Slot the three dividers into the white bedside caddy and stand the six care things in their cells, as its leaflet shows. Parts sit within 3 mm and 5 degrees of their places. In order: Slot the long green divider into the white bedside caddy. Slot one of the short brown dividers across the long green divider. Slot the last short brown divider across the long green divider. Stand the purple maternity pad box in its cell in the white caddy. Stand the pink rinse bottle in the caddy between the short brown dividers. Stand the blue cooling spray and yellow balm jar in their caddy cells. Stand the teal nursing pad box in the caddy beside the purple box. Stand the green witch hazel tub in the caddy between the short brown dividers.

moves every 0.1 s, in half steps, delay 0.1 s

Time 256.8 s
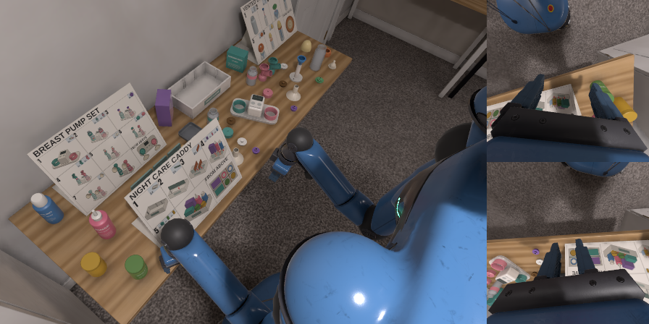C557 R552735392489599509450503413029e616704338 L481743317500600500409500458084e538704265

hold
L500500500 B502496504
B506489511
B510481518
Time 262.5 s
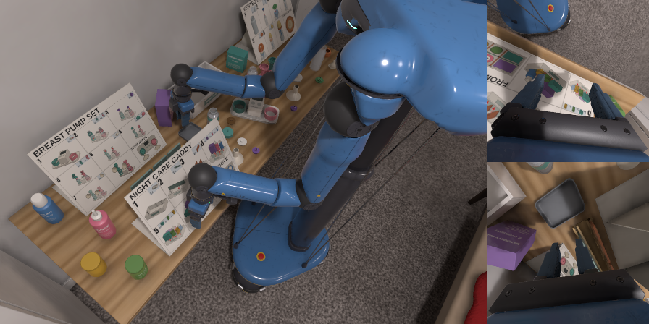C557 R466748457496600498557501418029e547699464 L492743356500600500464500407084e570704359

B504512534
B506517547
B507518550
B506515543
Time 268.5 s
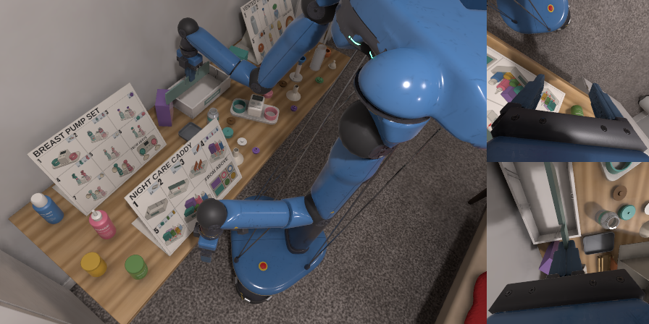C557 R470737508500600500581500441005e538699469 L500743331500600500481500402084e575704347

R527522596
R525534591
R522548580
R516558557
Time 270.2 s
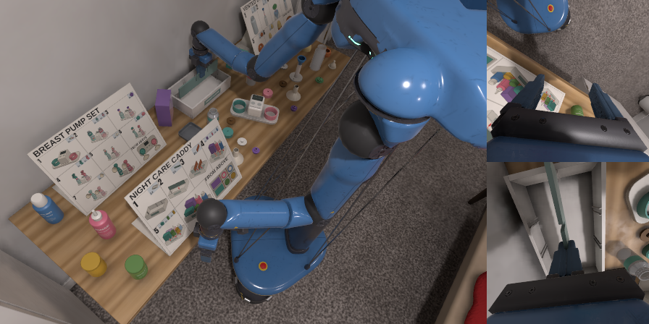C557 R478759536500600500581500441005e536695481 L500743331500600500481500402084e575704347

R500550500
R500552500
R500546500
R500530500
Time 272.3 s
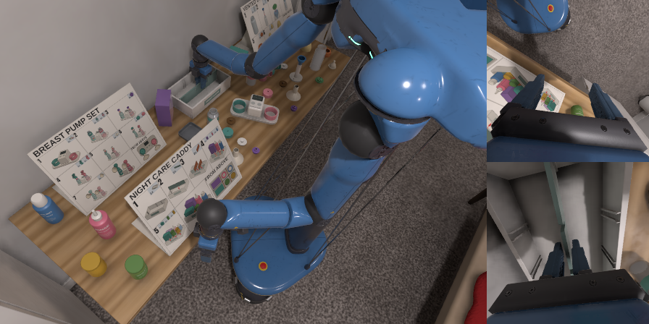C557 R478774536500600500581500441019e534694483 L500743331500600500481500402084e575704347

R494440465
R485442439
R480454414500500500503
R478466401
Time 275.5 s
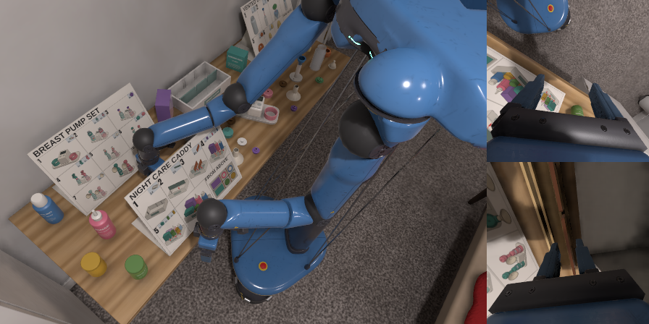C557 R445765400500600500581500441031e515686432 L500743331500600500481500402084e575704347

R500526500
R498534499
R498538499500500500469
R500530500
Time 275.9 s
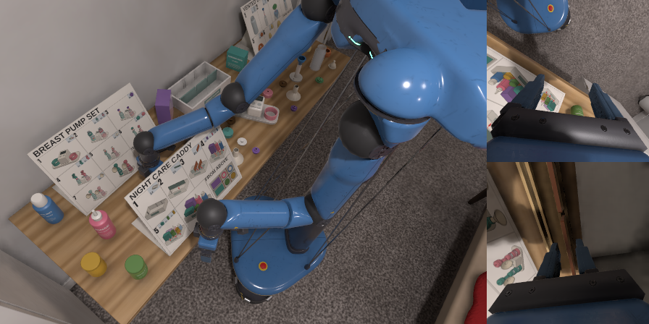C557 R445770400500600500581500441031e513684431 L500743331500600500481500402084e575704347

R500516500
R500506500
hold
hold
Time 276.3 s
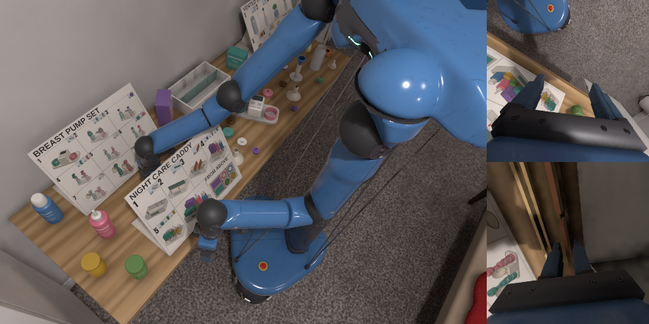C557 R445775400500600500581500441015e510682430 L500743331500600500481500402084e575704347

hold
hold
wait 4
R502498499
hold
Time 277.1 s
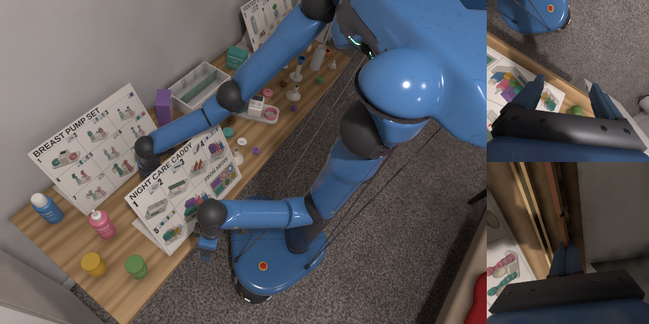C557 R445775400500600500581500441004e510682430 L500743331500600500481500402084e575704347

hold
hold
R500488500
R500474500
R502450501
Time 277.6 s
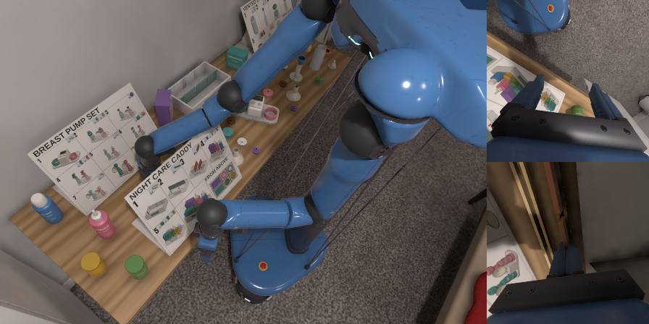C557 R445774400500600500581500441004e512683430 L500743331500600500481500402084e575704347

R503424503500502500500
R505408510500508500500
R509406519500512500500
R513416531501520498500
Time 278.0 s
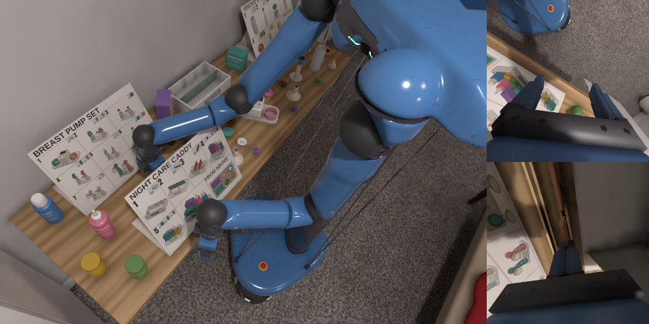C557 R445758401500600500579500439004e518688433 L500743331500600500481500402084e575704347

R517434541501528498500
R521460548501532498500
R522482553501536498500
R522496553500536500500
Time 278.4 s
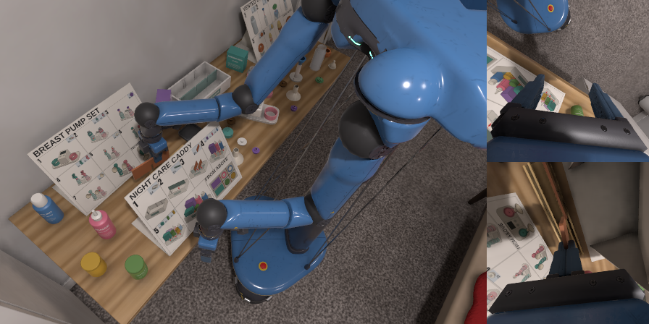C557 R449744409500600500566500425004e523693438 L500743331500600500481500402084e575704347

R520500550500532500500
R516502536501524498500
R510502522500516500500
R503500511502508501500
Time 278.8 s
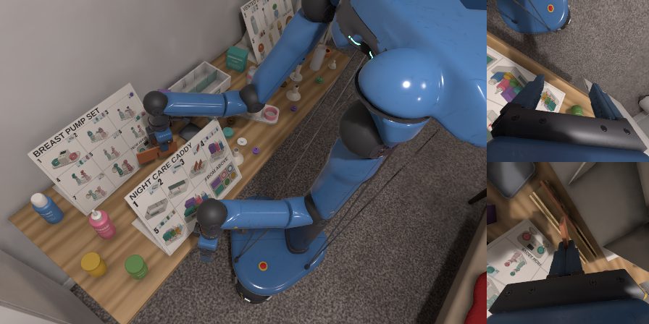C557 R453744419500600499547499412004e529696443 L500743331500600500481500402084e575704347

hold
hold
R501500498
hold
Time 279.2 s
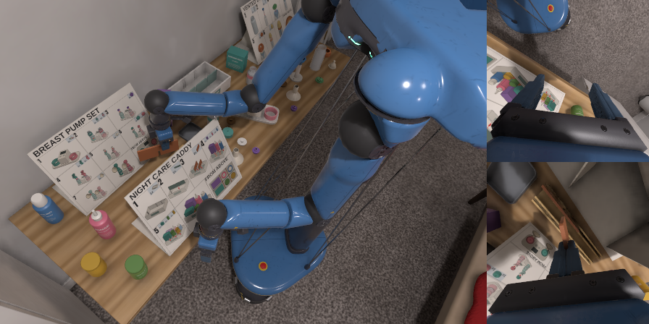C557 R454744421500600500544500410004e529696444 L500743331500600500481500402084e575704347

B497495495
B491486486
B485476477
B480469470
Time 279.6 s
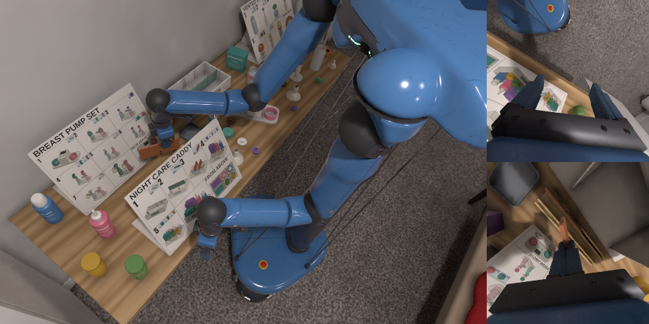C557 R455744425500600501542501409004e532696448 L499743334500600501479501402084e576704351

B478465466
R506498510498500501500 B478465465
B480468468
B484475475
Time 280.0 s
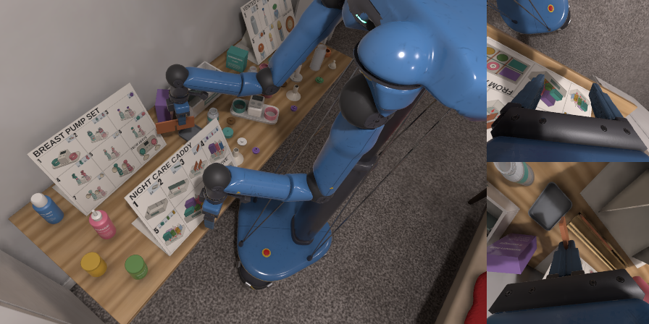C557 R468744455500600499533500405004e545696468 L502742360500600500469500405084e579704367

B490484484
B496494493
hold
hold
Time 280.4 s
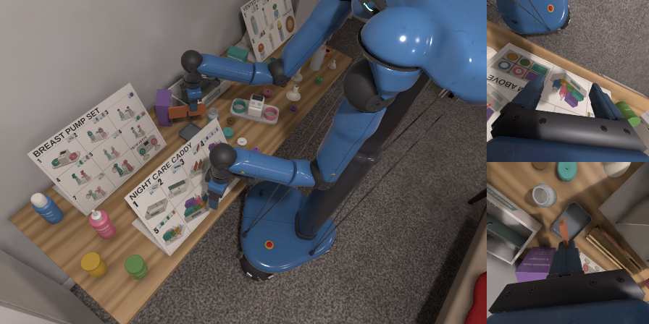C557 R475744470499600499528499404004e554696479 L505742373500600500464500407084e582704376

hold
hold
hold
hold
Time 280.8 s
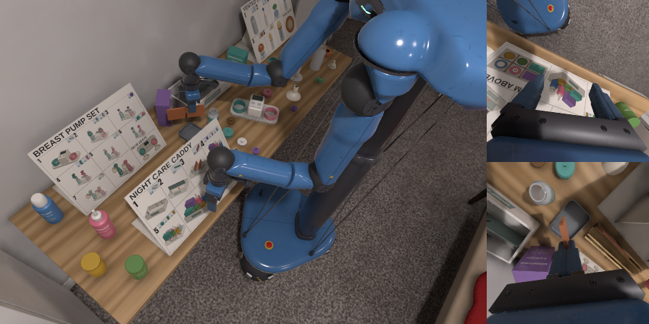C557 R474744468500600500528500404004e553696478 L504743372500600500464500407084e581704375

hold
hold
hold
R501494510500506500500
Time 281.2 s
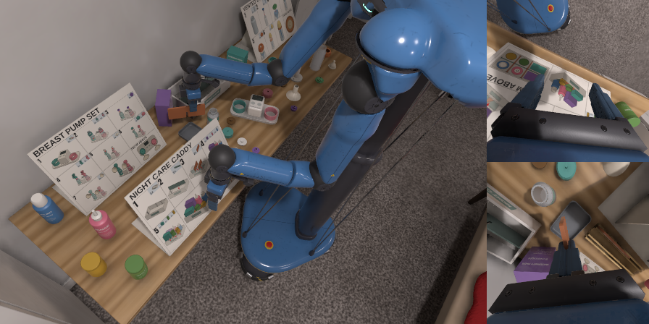C557 R475744469500600500528500404004e553696478 L504743372500600500464500407084e581704376

R503488525500512502500
R504480547500520502500
R504472565500530500500
R503466573500534498500
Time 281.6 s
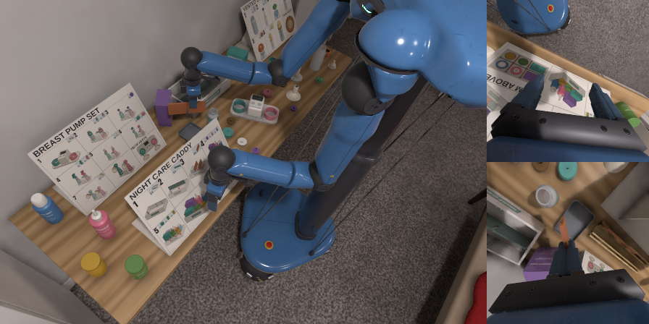C557 R475741474499600500519500402004e554697480 L504743372500600500464500407084e581704376

R503466575500536500500
R501468575500536502500
R501470575501534506500
R503470575501534506500
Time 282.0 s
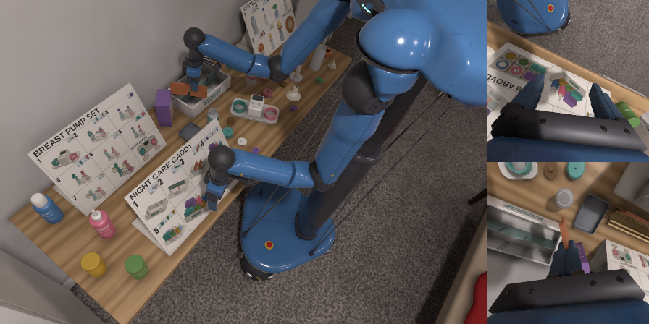C557 R476734491498600499491499400004e553697485 L504743372500600500464500407084e581704376

R505476573501534506500
R503486575501534504500
R503498575500534500500
R503518571499534496500
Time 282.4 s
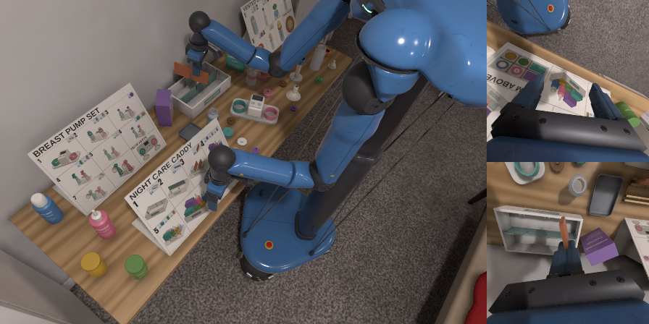C557 R476729507494600501466499406004e554696491 L504743372500600500464500407084e581704376

R502540565497530492500
R502566551499524494500
R504582535500518496500
R504584519500510498500
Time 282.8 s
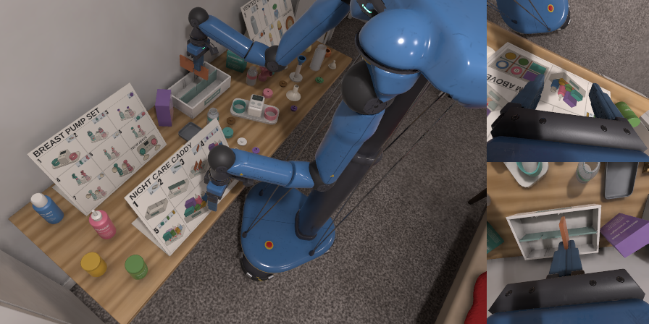C557 R477738521499600500445499416004e552695496 L504743372500600500464500407084e581704376

R501576508500504500500
R502552502
R500528500
R500512500
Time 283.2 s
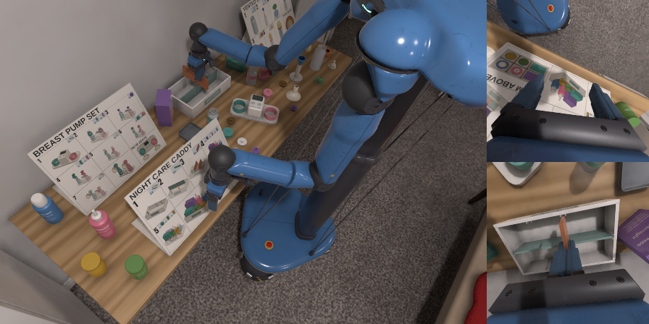C557 R477754524500600500441500419004e552695497 L504743372500600500464500407084e581704376

hold
hold
hold
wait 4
R502506502
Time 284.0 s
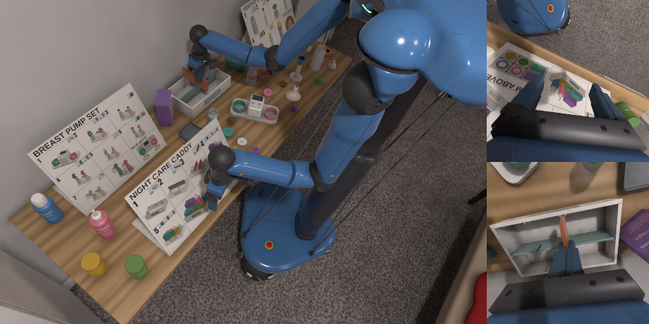C557 R477756524500600500441500419004e552695497 L504743372500600500464500407084e581704376

R501516504
R502524502
R500532502
R500542500
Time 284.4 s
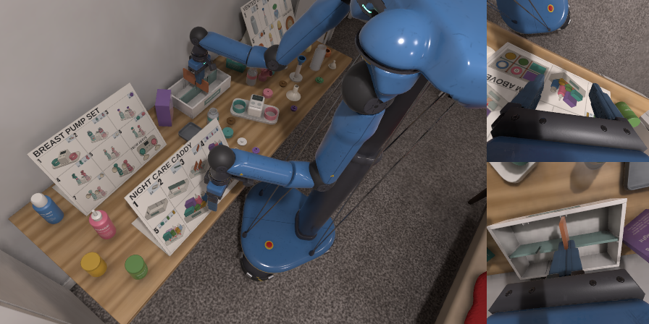C557 R478759525500600500441500419004e552695497 L504743372500600500464500407084e581704376

R500550500
R500552500
R500548500
R500532500
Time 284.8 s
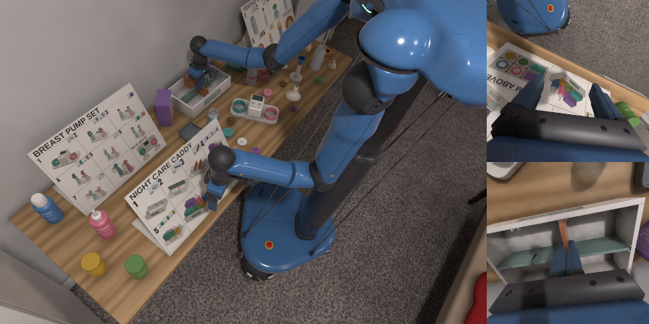C557 R478770525500600500441500419004e550694498 L504743372500600500464500407084e581704376

R500516500
hold
hold
hold
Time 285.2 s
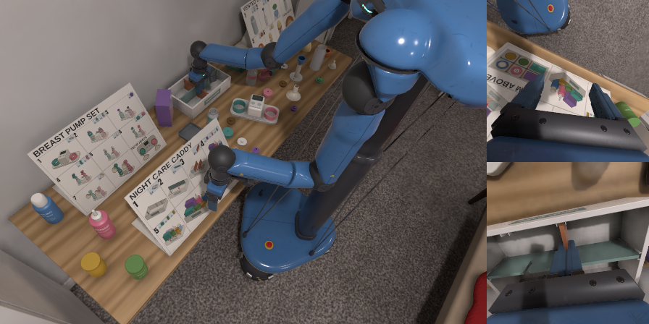C557 R478774525500600500441500419004e549693498 L504743372500600500464500407084e581704376

R502502500500500500514
hold
hold
hold
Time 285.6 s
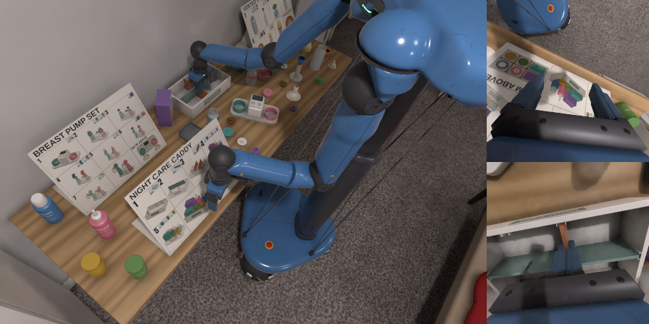C557 R478774525500600500441500419004e549693498 L504743372500600500464500407084e581704376

hold
R500500500
hold
hold
R500488500
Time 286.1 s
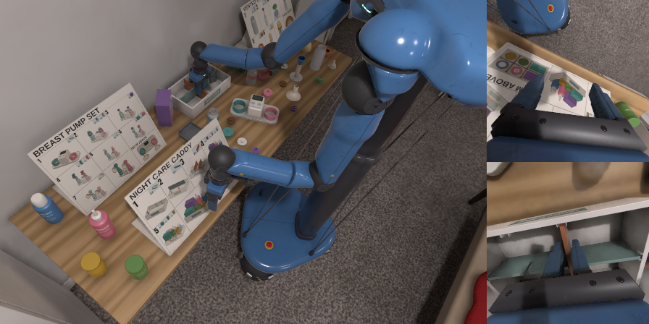C557 R478775525500600500441500419018e549693498 L504743372500600500464500407084e581704376

R500474498
R501452492500496500500
R500434482500490500500
R497430461500482500500
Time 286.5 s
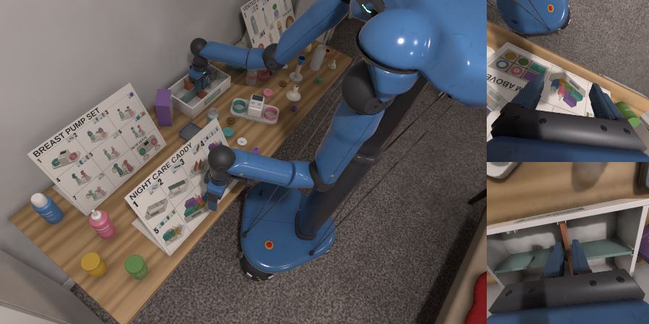C557 R478769524500600500442500418018e551694497 L504743372500600500464500407084e581704376

R495436443500474500503
R494452433500466498500
R493464429500464498505
R493474427498464500500
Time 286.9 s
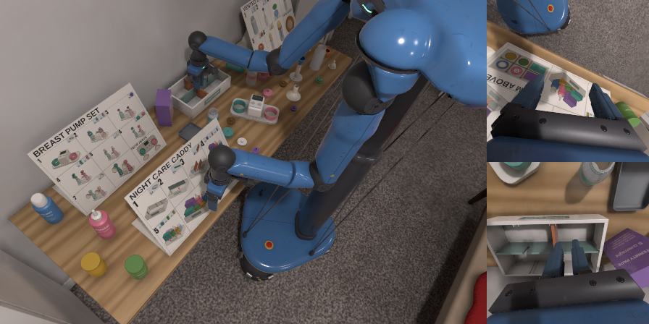C557 R477755513500600500459500409018e554696492 L504743372500600500464500407084e581704376

R495480427498464500503
R495484427500464500500
R493486427500464500500
R493488427500464500500
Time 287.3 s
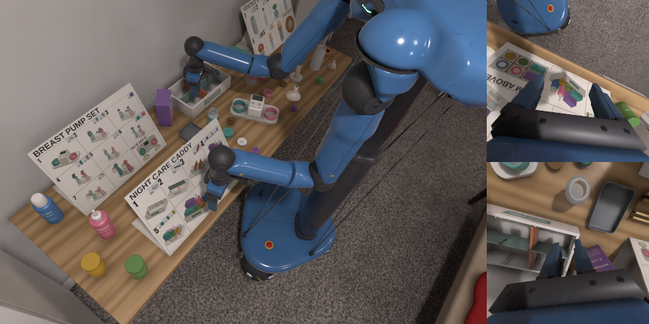C557 R475750497500600500485500401026e554697487 L504743372500600500464500407084e581704376

R493488427500464500504
R493492427498464500500
R493494427498464500500
R495494427500466500500
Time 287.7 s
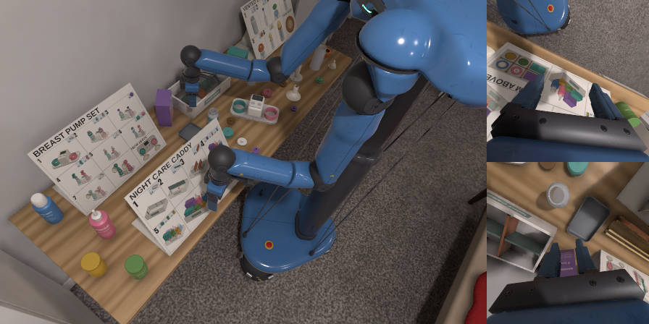C557 R473748480500600500513500401030e553696482 L504743372500600500464500407084e581704376

R495494427500466500500
R493496427500464500500
R493500429500464500500
R495504429498464500500
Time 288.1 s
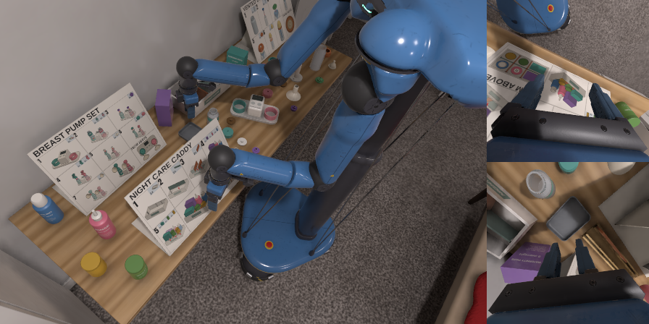C557 R472747464500600501539501408030e550695476 L504743372500600500464500407084e581704376

R493504427498464500500
R493508427500464500500
R493516427500464500500
R494530431498466500500
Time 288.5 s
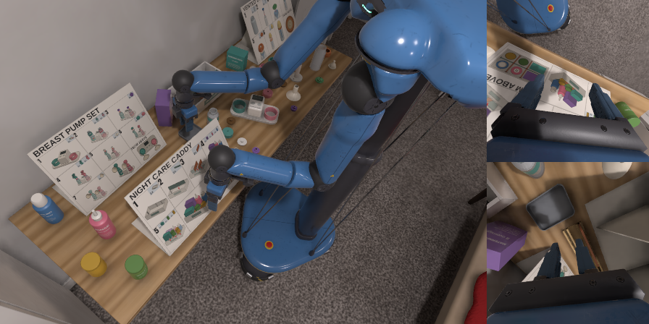C557 R470748448500600500563500423030e547692470 L504743372500600500464500407084e581704376

R494544437498470502500
R496556453500478502500
R499560472500486500500
R499546488
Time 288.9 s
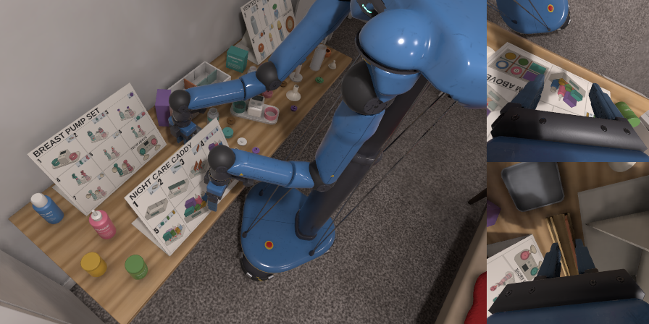C557 R469758434500600500579500439030e542689464 L504743372500600500464500407084e581704376

R500526498
R500510500
hold
hold
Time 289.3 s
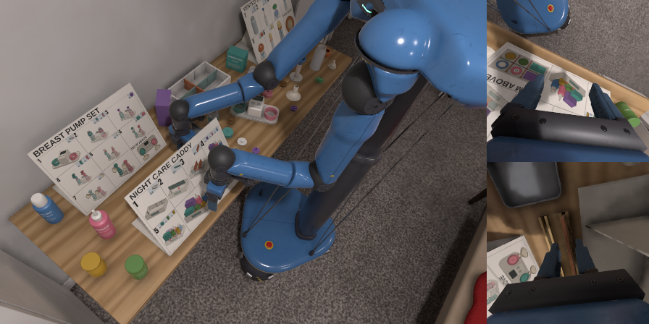C557 R469765433500600500581500441030e540687462 L504743372500600500464500407084e581704376

R498512498
R497526496
R495536495
R495540495500500500470
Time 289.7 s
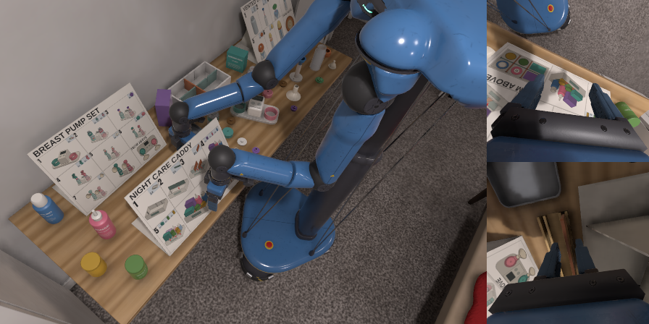C557 R468768432500600500581500441030e539686462 L504743372500600500464500407084e581704376

R498530498
R500516500
R500506500
hold
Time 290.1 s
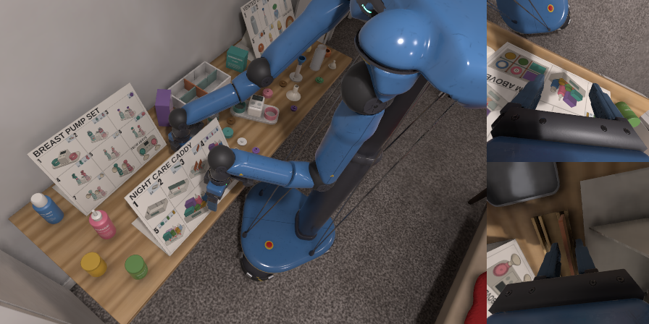C557 R468775432500600500581500441030e534682460 L504743372500600500464500407084e581704376

hold
hold
hold
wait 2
R500488500
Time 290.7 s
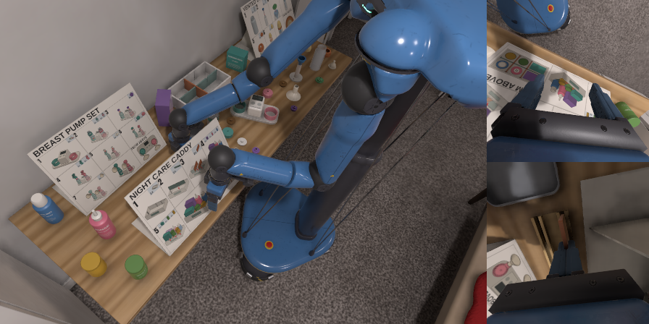C557 R468775432500600500581500441004e534681459 L504743372500600500464500407084e581704376

R500474500
R501448504500502500500
R502424512500506500500
R507410527500512500500
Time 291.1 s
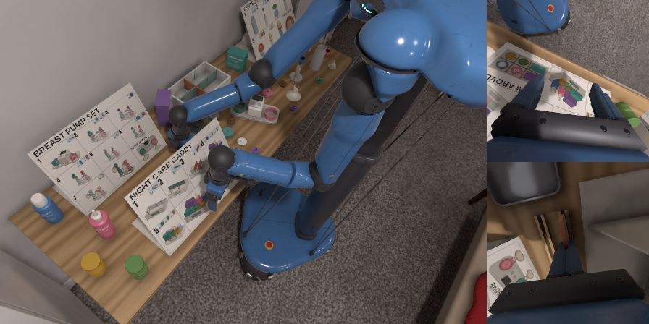C557 R468769432500600500580500440004e538685461 L504743372500600500464500407084e581704376

R509410543500516500500
R512420564500524500500
R515434576500532498500
R516450585500536498500
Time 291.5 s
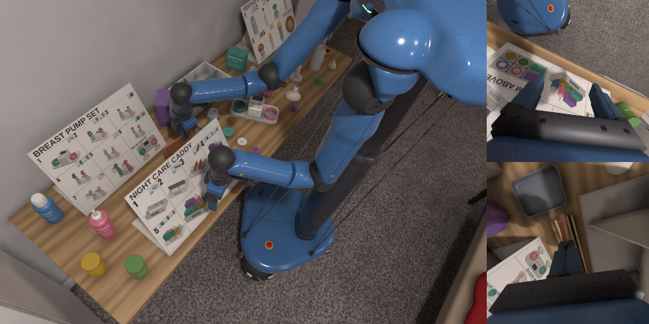C557 R470749441499600500572500431004e546691468 L504743372500600500464500407084e581704376

R517462591500536498500
R519474593500538498500
R517482593502538500500
R517488593502538500500
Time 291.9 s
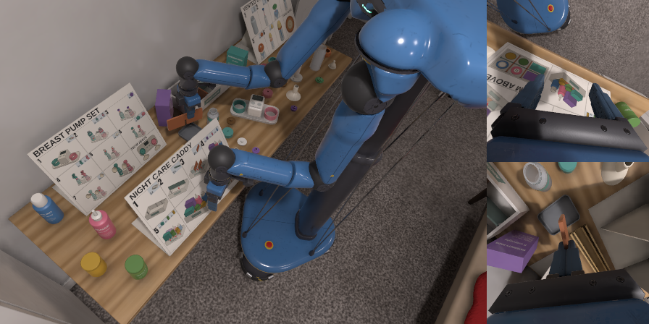C557 R474741460500600499550499414004e551695475 L504743372500600500464500407084e581704376

R517492591500538498500
R517494591500538498500
R517498591502536500500
R519500591502536500500
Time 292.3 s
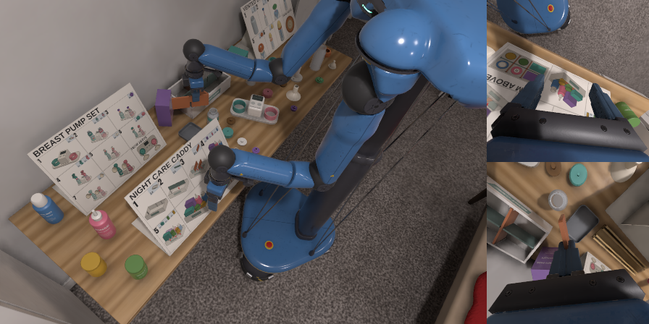C557 R477738481500600499523499403004e555697482 L504743372500600500464500407084e581704376

R519502591500538500500
R517502591500538500500
R517504589502536500500
R517506589502536500500
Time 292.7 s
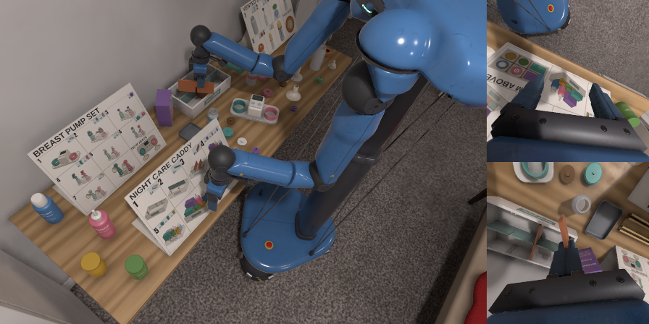C557 R482739501500600499495499400004e558698488 L504743372500600500464500407084e581704376

R517508591500538500500
R517512591500538500500
R517516589502536500500
R515524587502536500500
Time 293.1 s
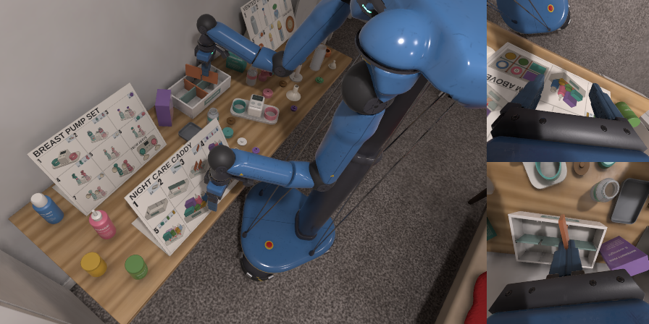C557 R485741521500600499466499406004e559698494 L504743372500600500464500407084e581704376

R516534583500534500500
R512546564500526500500
R509552543502518500500
R503542521
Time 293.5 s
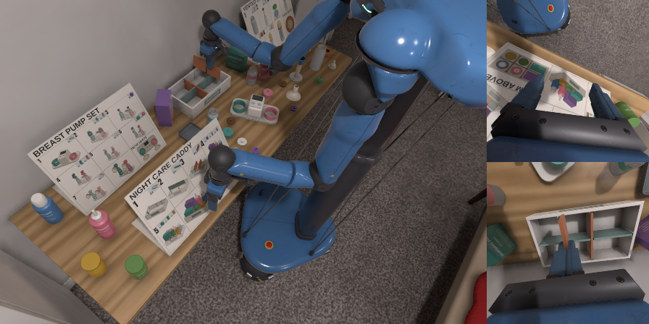C557 R489749538500600499444499417004e559697500 L504743372500600500464500407084e581704376

R501526504
R500512498500500500500
hold
R500498500
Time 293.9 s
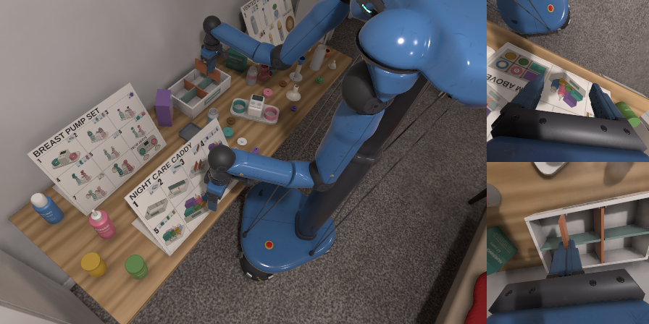C557 R489756541500600500441500419004e559697501 L504743372500600500464500407084e581704376

hold
R500500500
R500506500502500502500
R498514502503500504500
R498522502503500504500
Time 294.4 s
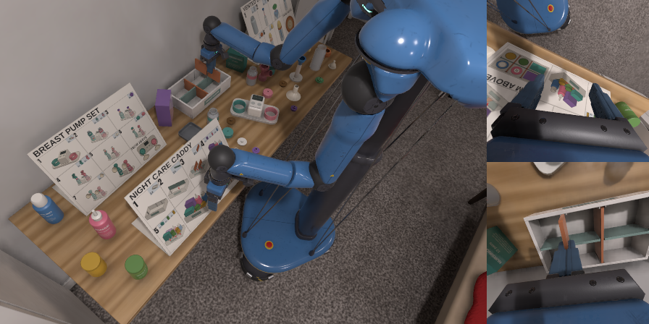C557 R489756541499600500441500419004e559697501 L504743372500600500464500407084e581704376

R498530500
R498542500502500502500
R500552502
R500552500
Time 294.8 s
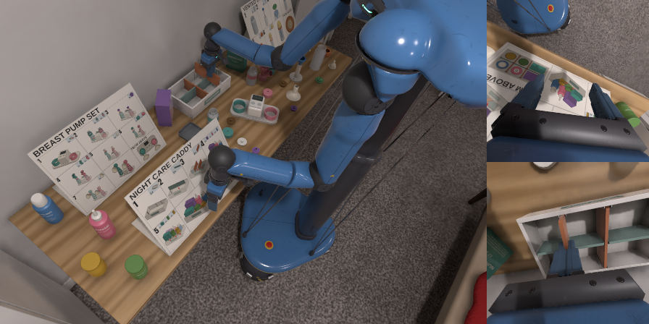C557 R489763541497600502441500419004e559697500 L504743372500600500464500407084e581704376

R500546500
R500530500
R502516500
hold
